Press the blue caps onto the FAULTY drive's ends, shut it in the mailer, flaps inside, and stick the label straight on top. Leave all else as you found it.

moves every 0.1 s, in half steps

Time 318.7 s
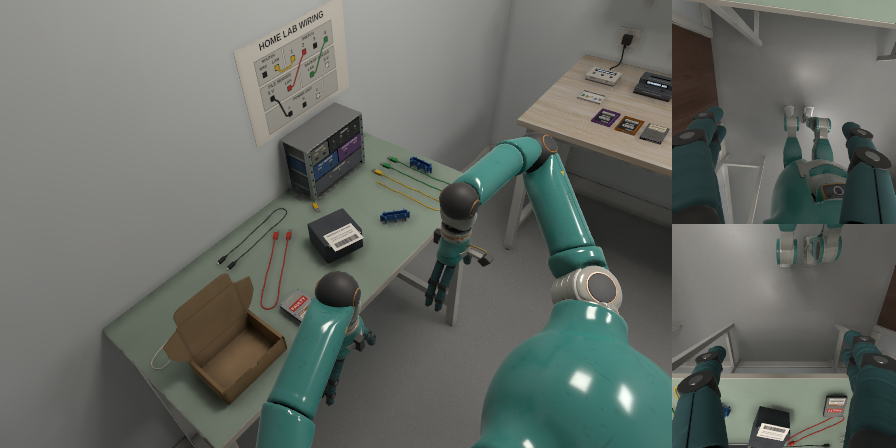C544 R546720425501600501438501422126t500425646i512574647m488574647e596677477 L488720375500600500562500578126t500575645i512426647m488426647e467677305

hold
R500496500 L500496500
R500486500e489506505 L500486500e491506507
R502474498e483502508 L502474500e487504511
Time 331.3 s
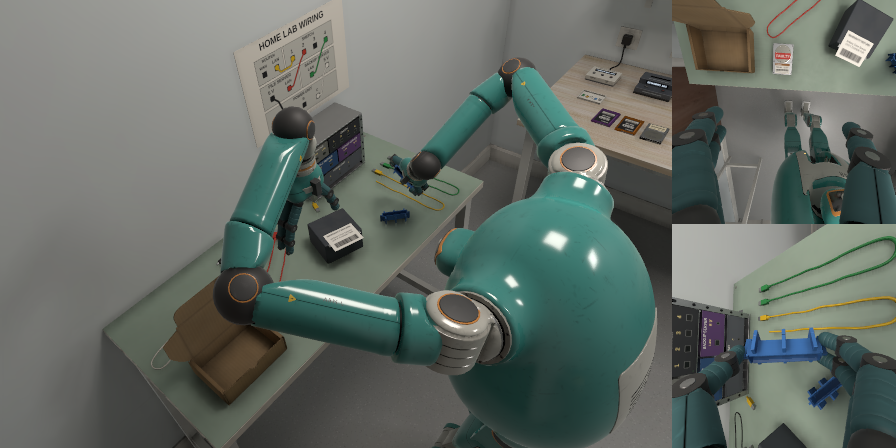C544 R530737537483569570568560457079t500449645i512545646m488544646e595657527 L473677432500600500566500575126t500575645i512426647m488426647e453648366

R484490456525440456500e465480490
R484490456525442456500
R483490454527442457500
R483488452531444455500
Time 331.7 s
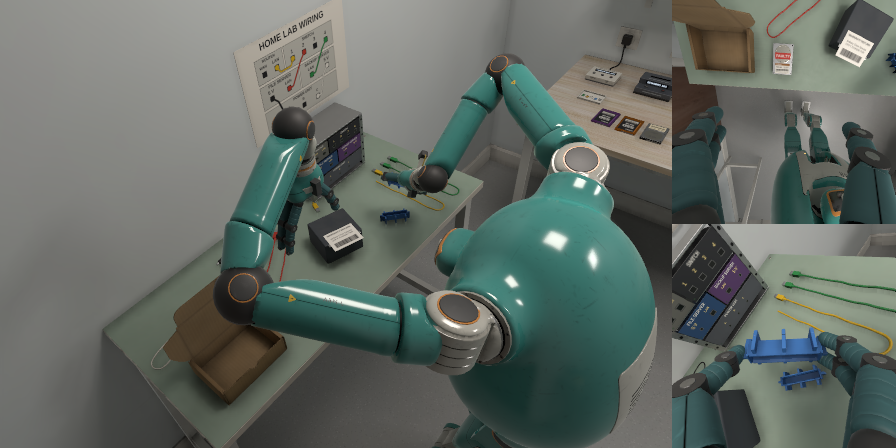C544 R527735527472563573593537504079t500449645i512545646m488544646e587653524 L473677432500600500566500575126t500575645i512426647m488426647e453648366

R483490450531448457500
R485492454528456463500
R488496465521466470500
R491502475514478479500
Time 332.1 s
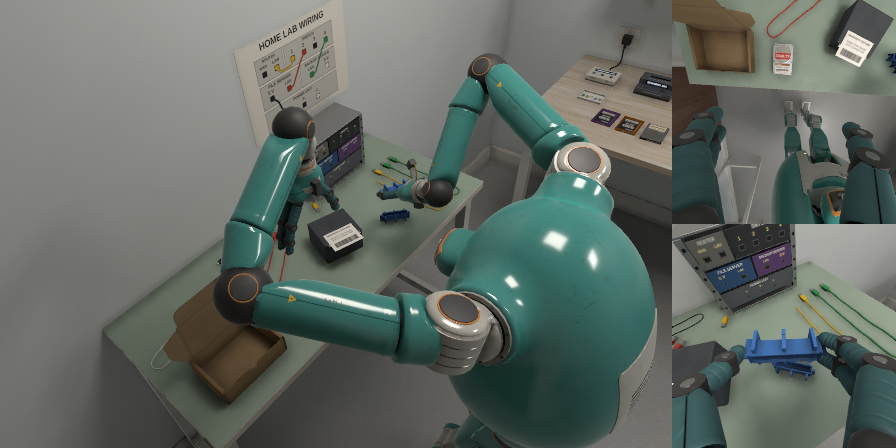C544 R523733518464556574592505540079t500449645i512545646m488544646e576650519 L473677432500600500566500575126t500575645i512426647m488426647e453648366

R495502487507488491500
R498502496502496498500
hold
hold
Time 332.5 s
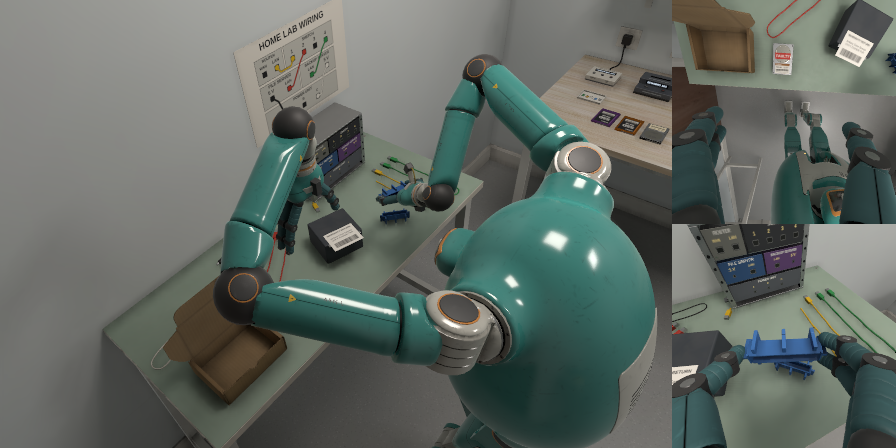C544 R523733516463555575590500545079t500449645i512545646m488544646e574650518 L473677432500600500566500575126t500575645i512426647m488426647e453648366

hold
B500503503
B501508509
B503514516
B504520523
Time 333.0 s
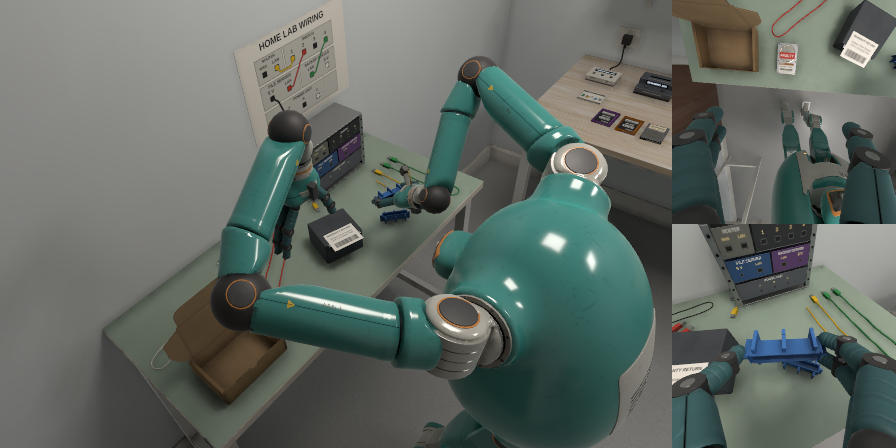C544 R518733513461555573588500547079t500449645i512545646m488544646e568650516 L470677428500600500564500577126t500575645i512426647m488426647e452648361

B504525528
B505529533
B505531536
B505534539
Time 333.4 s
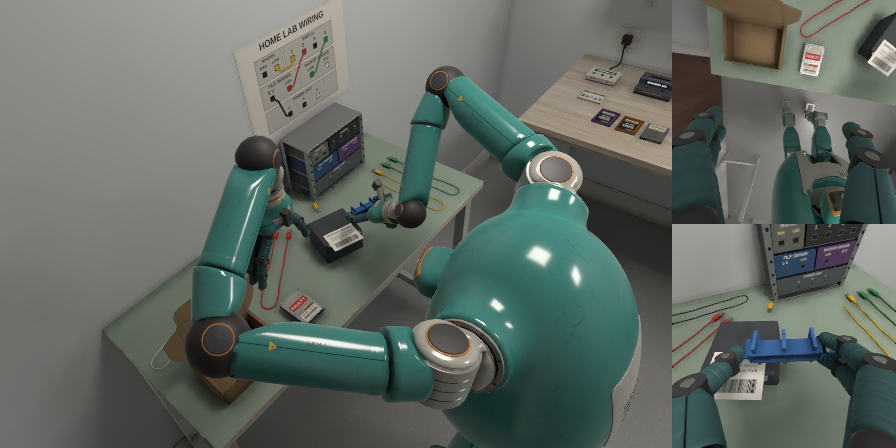C544 R497733499454555570584500555079t500449645i512545646m488544646e548650507 L458677410500600500557500582126t500575645i512426647m488426647e446648341

B506536541
B506537542
B506536542
B505535540
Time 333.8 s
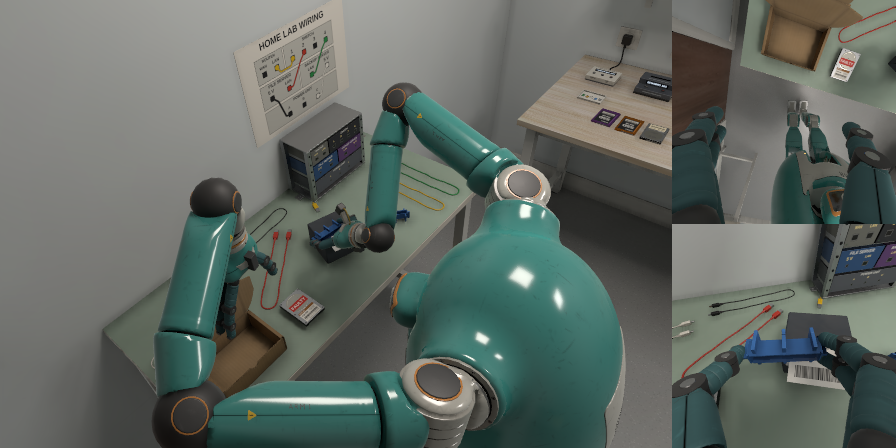C544 R473733478446555563576500565079t500449645i512545646m488544646e522650492 L445677384500600500546500589126t500575645i512426647m488426647e442648315

B505532537
B505529534
B504525530
B503521524
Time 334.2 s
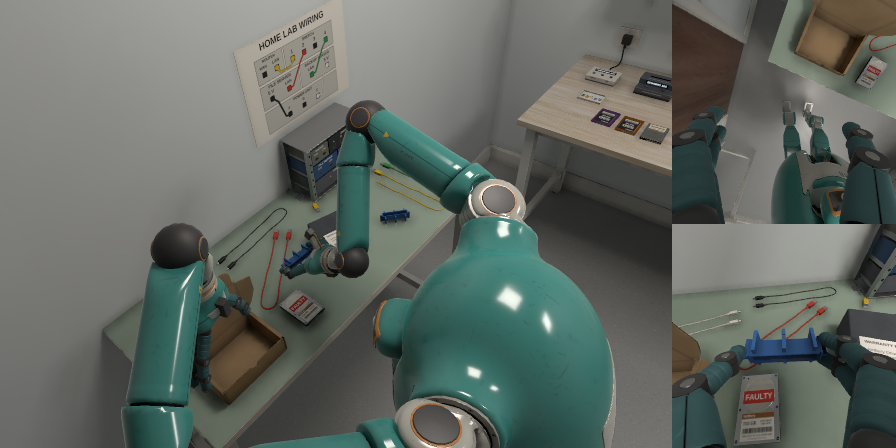C544 R457733460440555558570500572079t500449645i512545646m488544646e503650477 L438677364500600500537500593126t500575645i512426647m488426647e442648293

B503516517
B502510511
B501504505
hold
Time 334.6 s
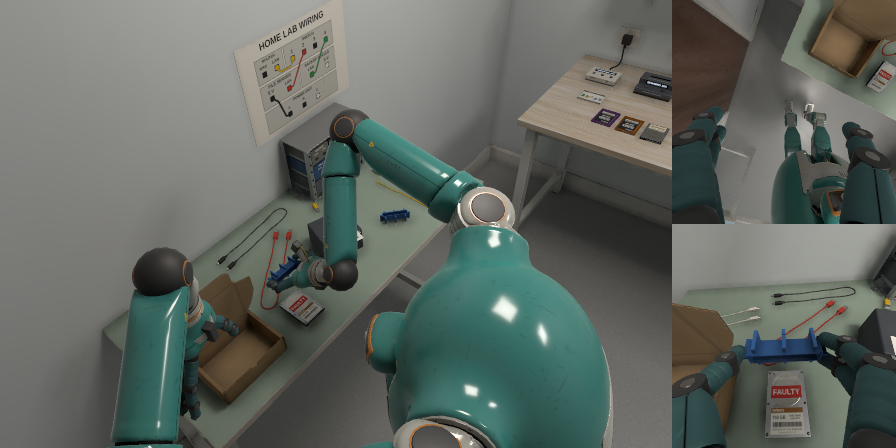C544 R449733450438555555566500575079t500449645i512545646m488544646e496650471 L435677353500600500533500594126t500575645i512426647m488426647e442648285

R502500502
hold
hold
R487526505
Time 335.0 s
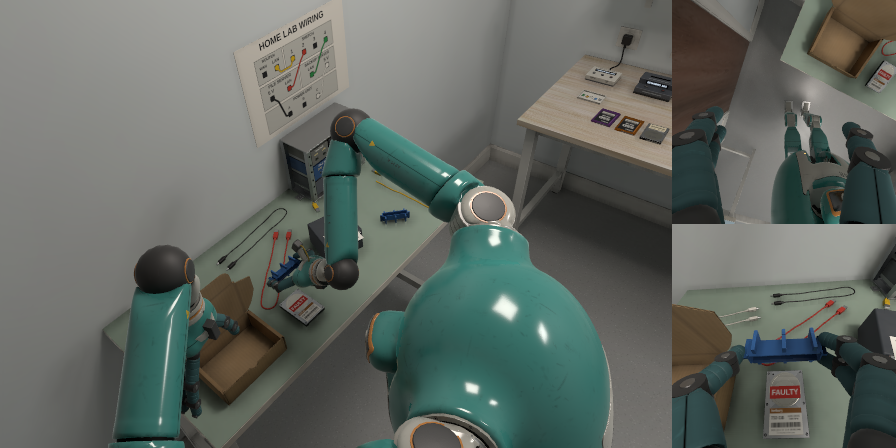C544 R450733451438555555566500575079t500449645i512545646m488544646e496650472 L435677354500600500533500594126t500575645i512426647m488426647e442648285

R476556514
R468588521
R465602523
R476588514
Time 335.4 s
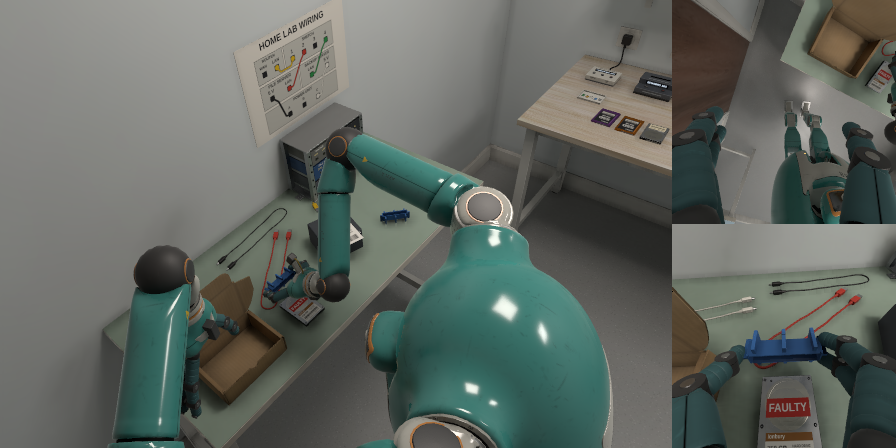C544 R443750454438556555566500575079t500449645i512545646m488544646e492662470 L435677354500600500533500594126t500575645i512426647m488426647e442648285

R491560505
R500530500
R502510500500500500500
R500500500
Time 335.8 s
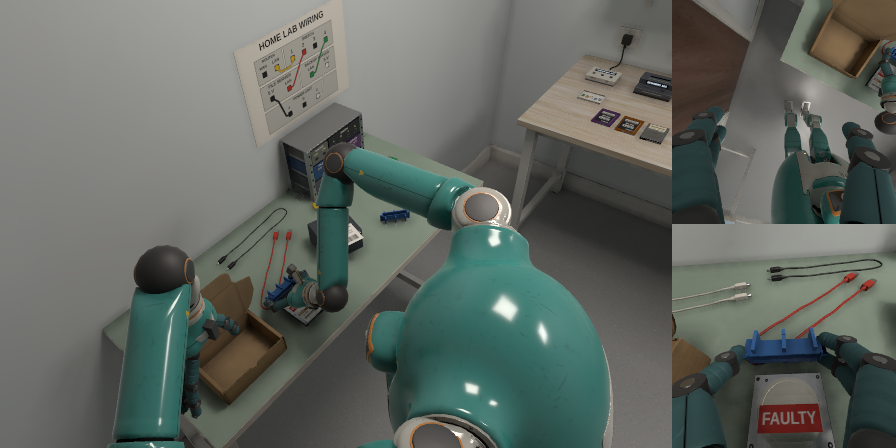C544 R442758455438555555566500575079t500449645i512545646m488544646e490669469 L435677354500600500533500594126t500575645i512426647m488426647e442648285

hold
R500500500
R504506498500502502500
R509514495
R509514493
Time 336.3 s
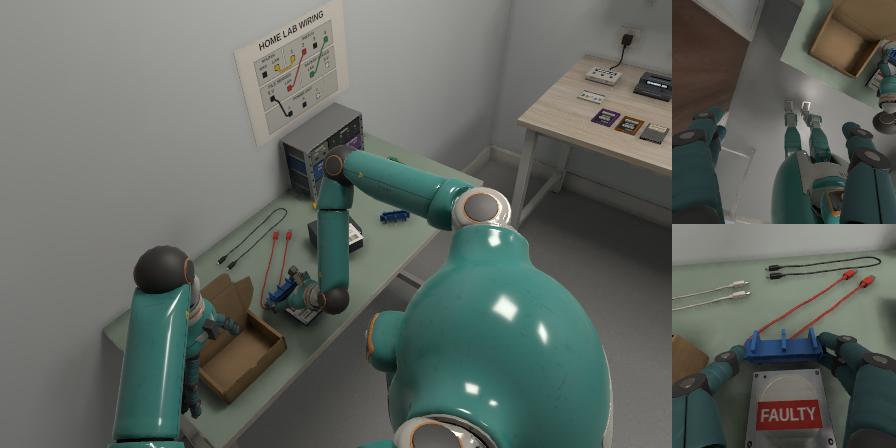C544 R443760454438555556567501574079t500449645i512545646m488544646e490671468 L435677354500600500533500594126t500575645i512426647m488426647e442648285

R509510495
R506508497
R504506496500502500500
hold
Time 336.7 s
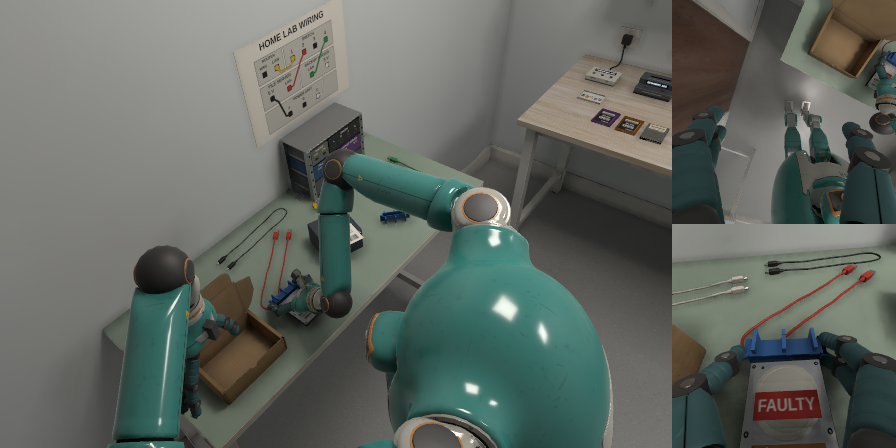C544 R444761454438554556568501574079t500449645i512545646m488544646e490672468 L435677354500600500533500594126t500575645i512426647m488426647e442648285

hold
hold
Rt500505500i500497500m500495500
Rt500499500i500499500m500500501
Rt500498500i500502500m500502500
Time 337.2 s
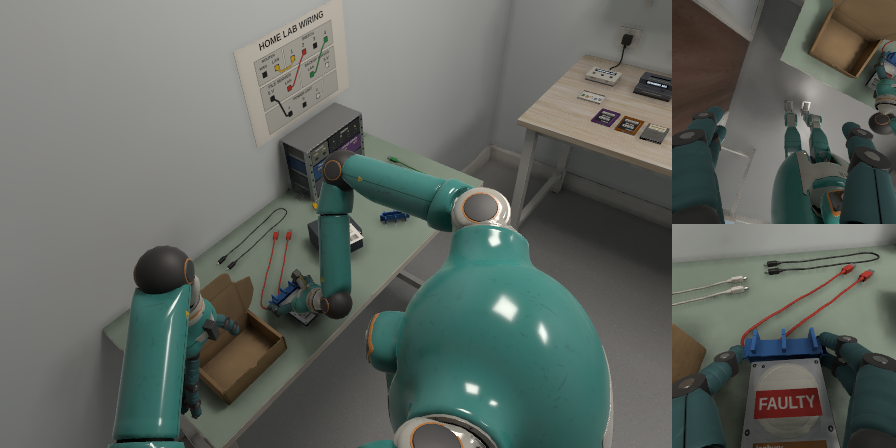C544 R444761454438554556568501574081t500448645i512546646m488544646e490673468 L435677354500600500533500594126t500575645i512426647m488426647e442648285

Rt500497500i500503500m500503500
Rt500497500i500505500m500504500
Rt500494500i500509500m500511500
Rt500487500i500516500m500523499
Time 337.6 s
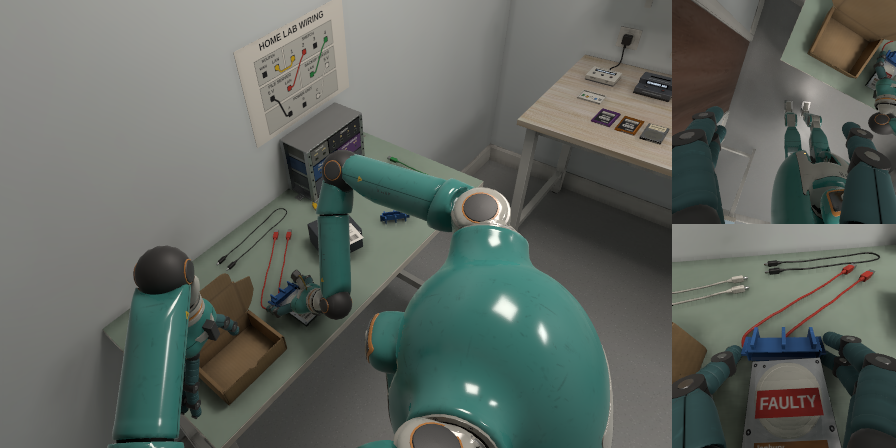C544 R444761453438554556568500574090t500443645i512552646m488548647e489673467 L435677354500600500533500594126t500575645i512426647m488426647e442648285

Rt500489500i500515500m500526498
Rt500493500m500524497
Rm500516497
hold
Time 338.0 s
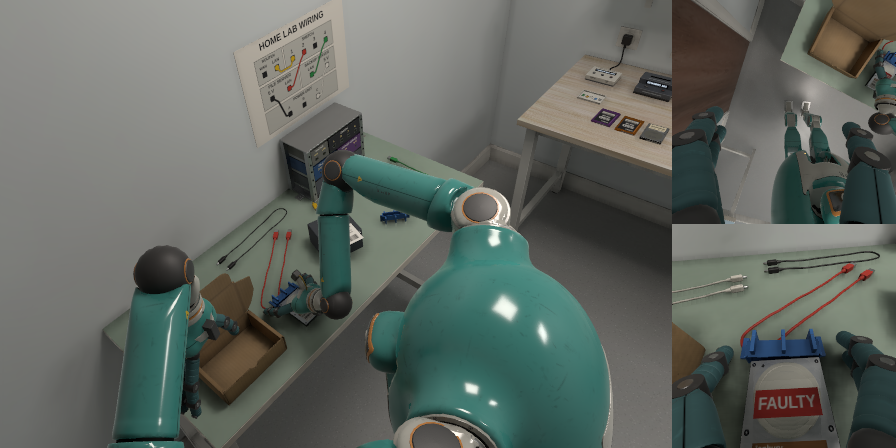C544 R444762454438555556568501574119t500434645i512565646m488575644e489673467 L435677354500600500533500594126t500575645i512426647m488426647e442648285

Rm500495501
Rm500490502
Rm500490502
hold
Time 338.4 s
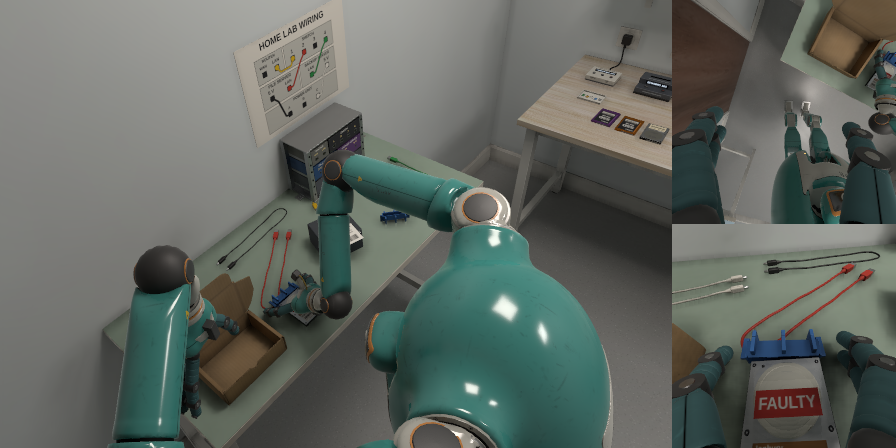C544 R444761454438555556568501574115t500434645i512565646m488567646e490673468 L435677354500600500533500594126t500575645i512426647m488426647e442648285

Rm500496501
R500500502
R502500502m500496501
R502500502m500497501
R502500502
R502498502m500498501
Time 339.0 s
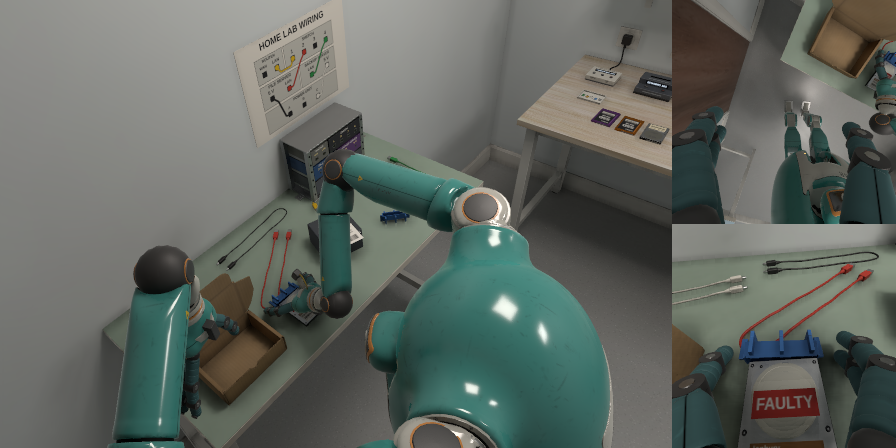C544 R445761454438555556568501574114t500434645i512565646m488564646e490672468 L435677354500600500533500594126t500575645i512426647m488426647e442648285

R502494502
R502484502m500501500
R502472502
R500456502
